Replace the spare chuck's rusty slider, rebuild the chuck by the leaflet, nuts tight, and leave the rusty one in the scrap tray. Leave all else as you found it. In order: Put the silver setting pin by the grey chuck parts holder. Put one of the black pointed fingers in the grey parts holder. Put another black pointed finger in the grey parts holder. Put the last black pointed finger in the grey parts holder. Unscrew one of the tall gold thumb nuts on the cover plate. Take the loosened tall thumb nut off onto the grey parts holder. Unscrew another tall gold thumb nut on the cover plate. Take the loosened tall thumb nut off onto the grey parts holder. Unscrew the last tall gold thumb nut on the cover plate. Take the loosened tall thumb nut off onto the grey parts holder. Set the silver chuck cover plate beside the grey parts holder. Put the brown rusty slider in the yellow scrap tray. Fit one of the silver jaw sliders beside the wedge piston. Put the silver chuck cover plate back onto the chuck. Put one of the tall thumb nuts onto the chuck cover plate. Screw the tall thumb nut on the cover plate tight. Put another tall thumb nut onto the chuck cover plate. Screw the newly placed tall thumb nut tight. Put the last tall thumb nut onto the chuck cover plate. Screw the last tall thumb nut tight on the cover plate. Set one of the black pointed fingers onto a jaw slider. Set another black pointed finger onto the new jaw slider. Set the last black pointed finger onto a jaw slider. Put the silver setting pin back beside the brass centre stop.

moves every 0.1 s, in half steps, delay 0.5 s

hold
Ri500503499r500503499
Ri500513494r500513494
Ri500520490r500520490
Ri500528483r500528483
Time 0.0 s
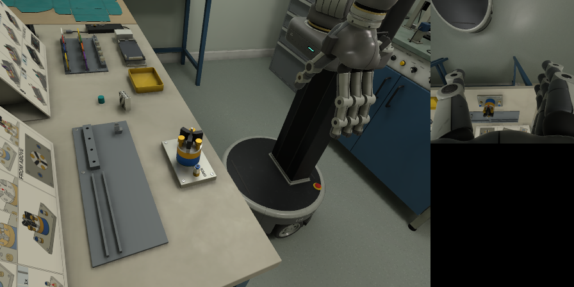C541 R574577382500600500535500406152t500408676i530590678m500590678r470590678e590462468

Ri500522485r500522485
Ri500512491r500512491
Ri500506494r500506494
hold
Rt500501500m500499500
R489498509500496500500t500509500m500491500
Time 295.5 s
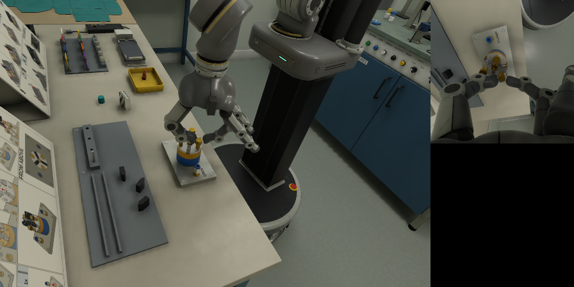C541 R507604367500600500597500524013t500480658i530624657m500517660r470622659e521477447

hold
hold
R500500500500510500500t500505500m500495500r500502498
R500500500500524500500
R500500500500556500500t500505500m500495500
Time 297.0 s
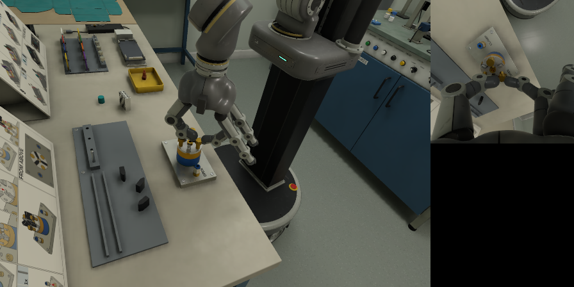C541 R507604367500600500596500472008t500483657i530620661m500514660r470619662e525475444

R500500500500606500500i500498501
R500500500500606500500i500495503
R500500500500606500500i500495503r500498501
R500500500500608500500i500496503
R500500500500608500500
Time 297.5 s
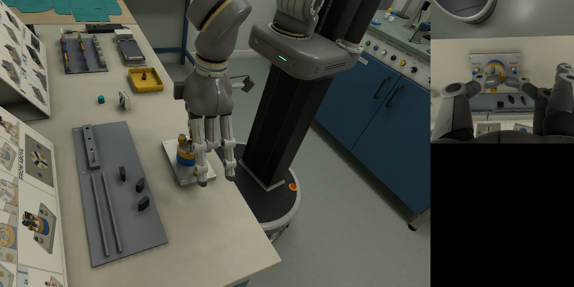C541 R507603367500600500524500403008t500483658i530613666m500514660r470614666e531473440

R500500500500606500500r500497502
R500500500500606500500
R500500500500606502500
R500502500500606502500
R500502500500606500500
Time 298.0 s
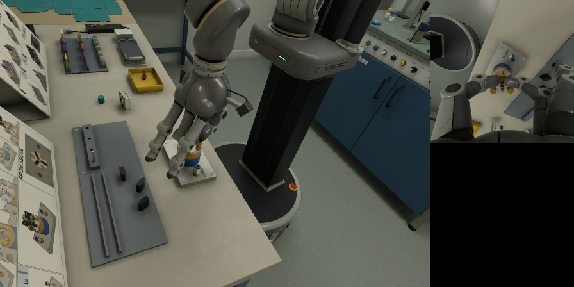C541 R506603367501600500428500430008t500482658i530610668m500513660r470611668e539472436

R500502500500606500500t500504498r500498501
R500500500500606500500
R500500500500606500500i500498501m500495498r500496502
R500502500502606500500t500505498i500497502m500493497r500495503
R500502500502606500500t500505497i500495503r500494503
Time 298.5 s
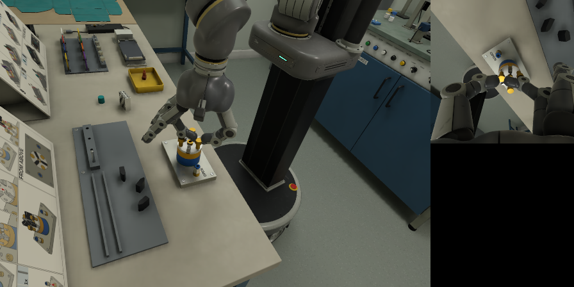C541 R507603368500600500404500527008t500482658i530608670m500513660r470608670e547471432

R500502498500608500500i500495503r500493503
R500502498500604502500
R500502500502568500500i500496502r500495502
R500502500500524500500
R500502500500504500500
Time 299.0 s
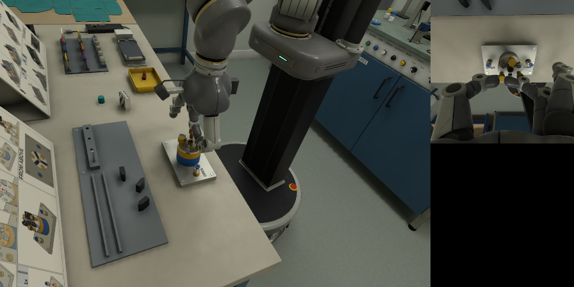C541 R507603368500600500474500597007t500483658i530607671m500514660r470604672e556472427

Ri500497501
Rt500504498m500493497
R500502500500492500500t500502499i500499500m500497499e490498505
R498502500500480500500t500499500i500502499m500501500
R498502500500448500500t500498500m500502500
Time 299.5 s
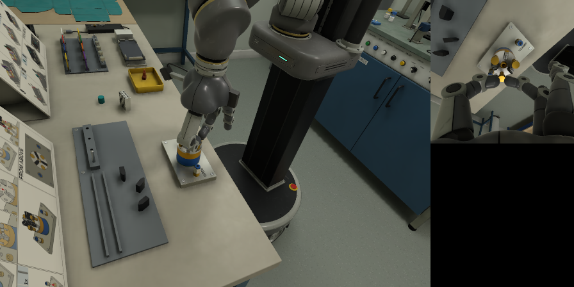C541 R507603368500600500546500589007t500483658i530601674m500514660r470596675e562474423

R498502500500414500500t500497500m500503500
R498500500500396500500t500498500i500501500
R498498500500392500500
R500498500500394500500i500511494r500513493
R500500500500394500500i500516490r500517491
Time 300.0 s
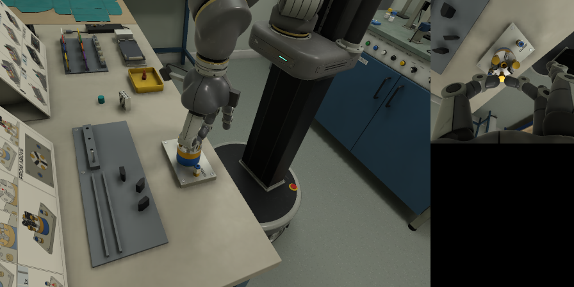C541 R507603368500600500540500592008t500483658i530598675m500514660r470595676e561473424

R500500500500392498500i500515490r500521487
R500500500500394498500i500511492r500517488
R498500498500394500500i500509492r500512491
R500500500500394500500i500507494
R500500500500394498500i500504496r500504497
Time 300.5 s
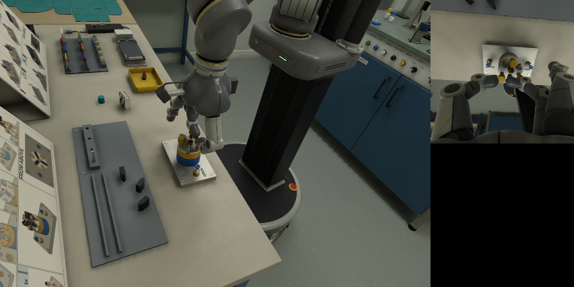C541 R507604368499600500448500585013t500481658i530603673m500517660r470597675e553472428

R500500500500394498500
R500500500500394500500i500505496
R502500500500394500500i500503497
R502498500500394500500i500505496
R500500500500394500500i500502498
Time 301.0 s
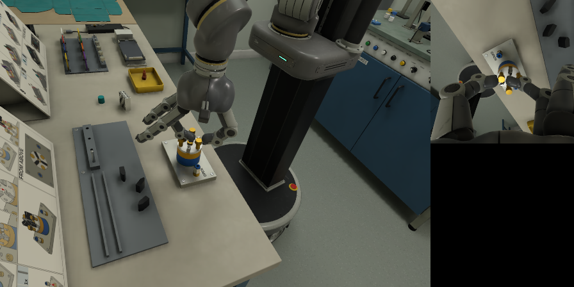C541 R506604367500600500400500498013t500481658i530620661m500517660r470622659e545471433

R500500500500394500500
R500500500500394498500
R500500500500394500500
R500500500500394500500
R502500502500394500500
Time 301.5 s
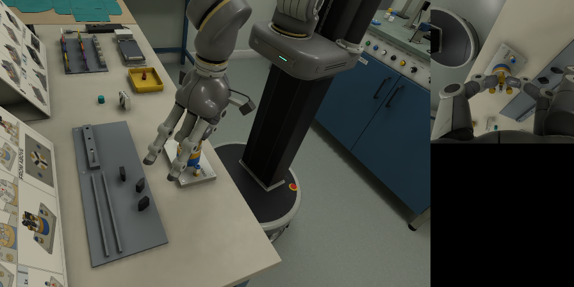C541 R507604367500600500451500413013t500481658i530623658m500517660r470624657e537472437

R500500500500394500500
R500500500500394500500
R500500502500394500500
R500500502500396500500
R500500500500398500500
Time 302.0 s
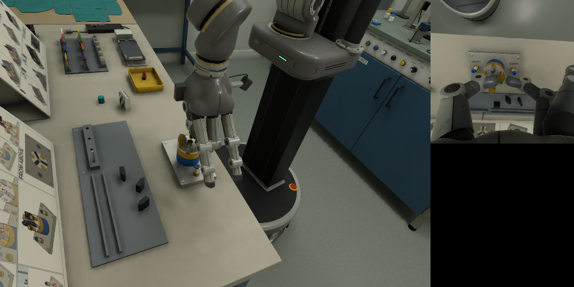C541 R507604367500600500551500414013t500481658i530624657m500517660r470624657e530473441

R498500500500398500500
R500500502500398500500e465518517
R500500502500426500500
R498500500500470500500e484510507
hold
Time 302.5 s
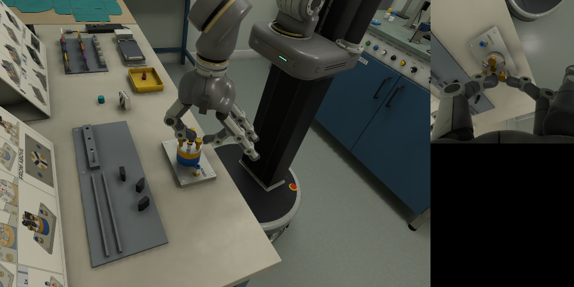C541 R507603367500600500600500500013t500481658i530624657m500517660r470624657e522476446

hold
Rt500501500m500499500
R500500500500510500500t500505500m500495500
R500500500500524500500
R500500500500556500500m500495500
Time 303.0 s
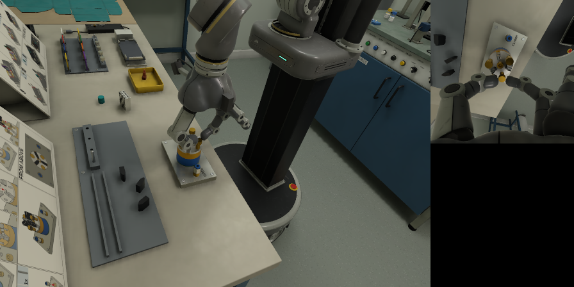C541 R507603368500600500574500568013t500481658i530624657m500517660r470624657e515480449

R500500500500586500500t500499500m500498499
R502502498500600500500t500501498i500498502m500495497r500498502
R500502498500602500500t500502498i500493506m500494496r500494505
R500500500500604500500r500493506
R500500500500606500500t500503498i500493506m500495498r500494505
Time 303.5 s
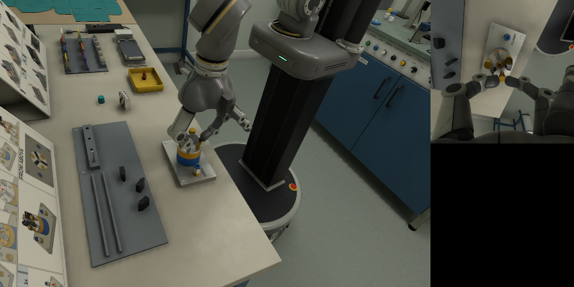C541 R507604367500600500580500561008t500483658i530624657m500515661r470624657e516480449

R498500500500606500500t500504498i500492506r500492506
R500500500500606500500i500492506m500494497r500492506
R500500500500606500500t500505498m500493497r500492506
R500500500500606500500i500493504r500492505
R500500500500606500500
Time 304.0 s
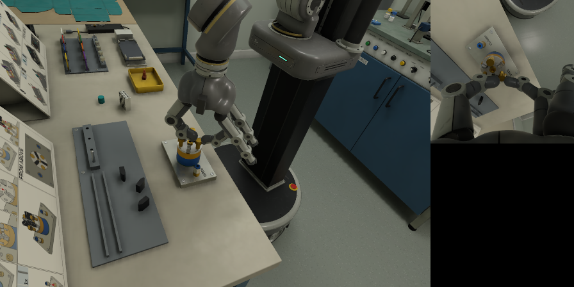C541 R507604367500600500596500472007t500483658i530619661m500513660r470620661e523476445

R500500500500606500500i500494504
R500500500500606500500i500492504r500495503
R500500500500606500500t500505497r500494503
R500500500500606500500i500496502
R500500500500606500500i500496502r500496502e521498488
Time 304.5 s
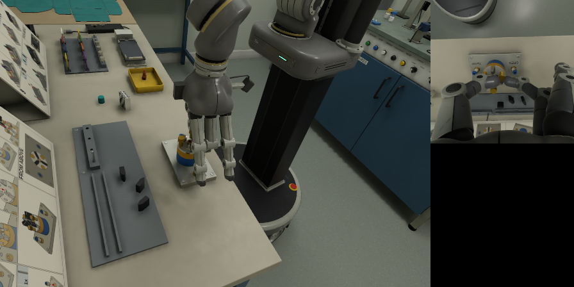C541 R507604367500600500524500403007t500483658i530610669m500513660r470609669e530473441

R500500500500606500500i500495502r500496502
R500500500500606500500i500496501
R500500498500606502500
R500500498500608502500
R500500498500608500500
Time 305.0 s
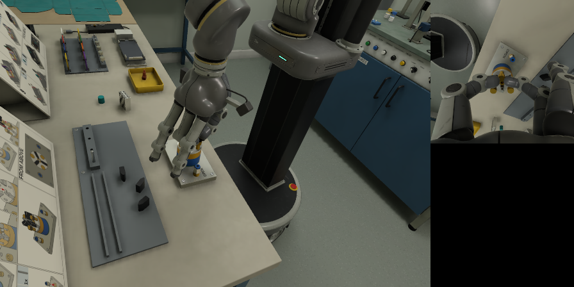C541 R507604367501600500428500430007t500483658i530599674m500513660r470600674e538472437

R500500498500606500500
R500500498500606500500
R500500498500606500500
R500500498502606500500
R500500498502606500500
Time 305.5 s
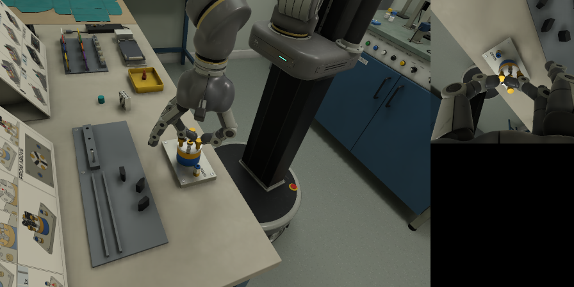C541 R507604368500600500404500527007t500483658i530595676m500513660r470597676e546471433

R500500498500606502500
R500500500500604502500
R498500500500570500500
hold
R498500500
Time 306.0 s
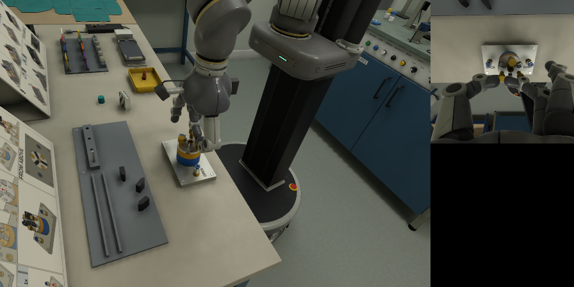C541 R507604368500600500474500597007t500483658i530595675m500514660r470596676e554472428

hold
Ri500499501m500494497r500499500
R498500500500492500500t500502499m500497499
R498500500500482500500t500499500i500500499m500501500r500501500
R498500500500450500500t500498500i500500499m500502500r500501500e477494512
